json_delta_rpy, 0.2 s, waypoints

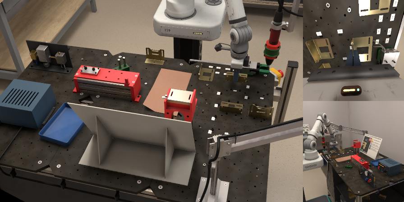R 446 333 65, 0 0 -100, -100 0 0, 1. Camera 1741 379 1125, -69 -24 -68, -27 96 -6

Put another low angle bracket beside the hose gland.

{"arm": {"position": {"x": -0.8, "y": 2.3, "z": -28.3}, "rotation": {"roll": -0.5, "pitch": -0.5, "yaw": 0.0}, "grip": 0.00}}
